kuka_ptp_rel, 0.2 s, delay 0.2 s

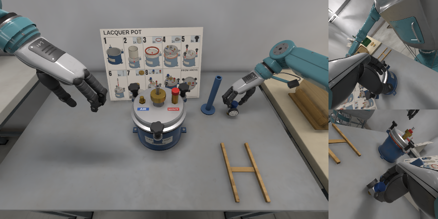R joints 90 37 -88 45 124 -82 -97, 588 -288 829, 0 -1 -100, -16 99 -1, 34, tips 15 22 125, 21 71 126, 4 71 125. L joints 101 59 -70 115 123 -80 -41, 402 180 1032, 0 -1 -100, 17 99 -1, 40, tips 15 -19 124, 21 -74 125, 4 -74 125. Torso joints 229. Base. Head 0 50. Camera 178 0 1278, 64 0 -77, 0 -100 0

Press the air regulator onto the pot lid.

R: PTP_REL {A1 -0.01, A2 -0.03, A3 0.00, A4 -0.08, A5 0.01, A6 -0.02, A7 -0.04}
R: GRIP(21.2)
R: SET_thumb({thumb_x -0.9, thumb_y -1.3, thumb_z 0.1})
R: SET_index({index_x 0.0, index_y 1.8, index_z 0.1})
R: SET_middle({middle_x 0.0, middle_y -4.7, middle_z 0.0})
L: GRIP(39.7)
